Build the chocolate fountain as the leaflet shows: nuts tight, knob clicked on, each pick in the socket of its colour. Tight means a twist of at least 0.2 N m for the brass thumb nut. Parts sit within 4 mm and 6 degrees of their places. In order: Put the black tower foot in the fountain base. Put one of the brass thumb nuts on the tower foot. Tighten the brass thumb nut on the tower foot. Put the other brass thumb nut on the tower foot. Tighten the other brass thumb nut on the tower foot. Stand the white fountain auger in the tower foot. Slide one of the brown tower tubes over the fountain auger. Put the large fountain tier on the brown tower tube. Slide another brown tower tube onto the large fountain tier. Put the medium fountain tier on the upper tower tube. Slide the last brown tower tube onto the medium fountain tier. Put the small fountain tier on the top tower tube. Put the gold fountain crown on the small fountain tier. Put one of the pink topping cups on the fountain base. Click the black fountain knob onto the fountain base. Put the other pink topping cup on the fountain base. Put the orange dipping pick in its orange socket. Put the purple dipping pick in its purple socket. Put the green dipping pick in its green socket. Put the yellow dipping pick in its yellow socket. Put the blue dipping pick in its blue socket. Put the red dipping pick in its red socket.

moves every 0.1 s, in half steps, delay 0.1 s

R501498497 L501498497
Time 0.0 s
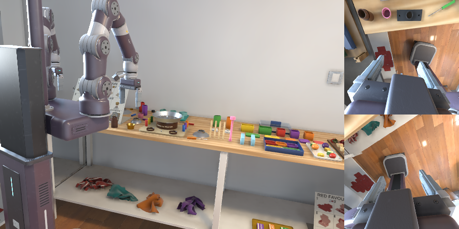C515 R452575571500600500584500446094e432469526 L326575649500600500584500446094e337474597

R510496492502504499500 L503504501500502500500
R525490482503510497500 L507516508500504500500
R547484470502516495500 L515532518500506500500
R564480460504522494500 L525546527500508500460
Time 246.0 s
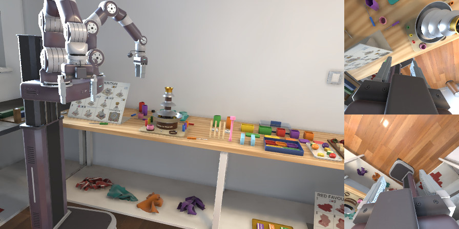C515 R416553477501600500418500443094e389454520 L452554680501600500559500419053e408455646

B482519461
B488513474
B494507486
hold
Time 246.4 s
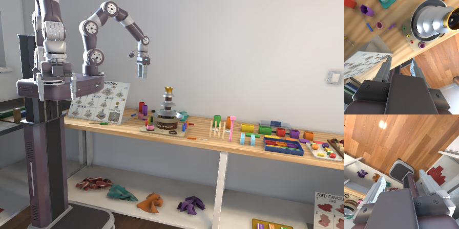C515 R398553481501600499412500452094e374454528 L455554679501600500550500413053e408455651

hold
hold
hold
hold
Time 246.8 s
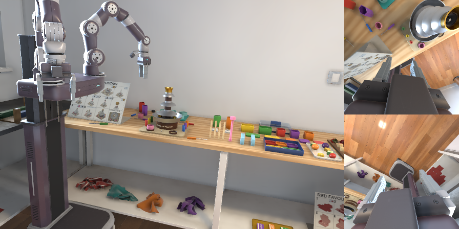C515 R399554480500600500412500453094e373454528 L456554678500600500550500413053e408455651

hold
hold
hold
hold
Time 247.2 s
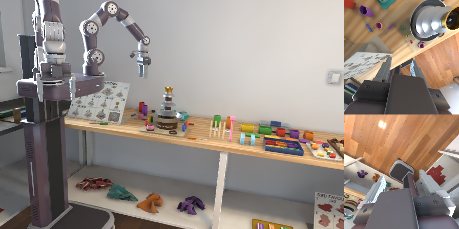C515 R399553480500600500412500453094e373454528 L456554678500600500550500413053e408455651

B501503501
B504508503
B505510504
B504506503
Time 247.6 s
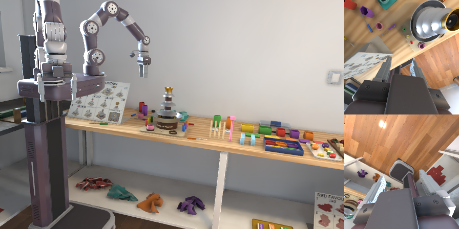C515 R399554481501600500412500452094e374454529 L456553679501600500550500413053e409455652

hold
hold
hold
hold
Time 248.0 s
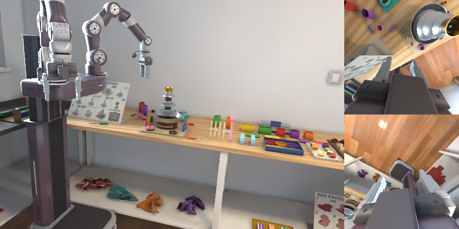C515 R402553483500600500412500452094e376454531 L458554682500600500551500414053e410455654

hold
hold
hold
hold
